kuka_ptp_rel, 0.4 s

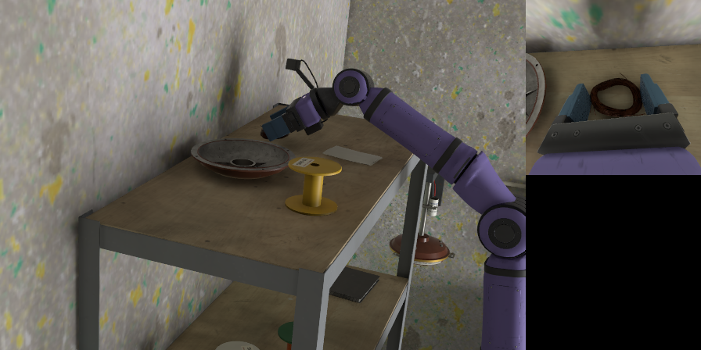R joints 57 2 52 63 13 61 165, 787 -92 435, 83 14 -54, 16 -99 0, 77. Camera 253 1443 881, 32 -89 -32, -93 -36 7

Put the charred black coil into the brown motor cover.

PTP_REL {A1 -2.05, A2 1.85, A3 0.70, A4 -3.61, A5 -3.70, A6 2.06, A7 2.38}
GRIP(67.4)
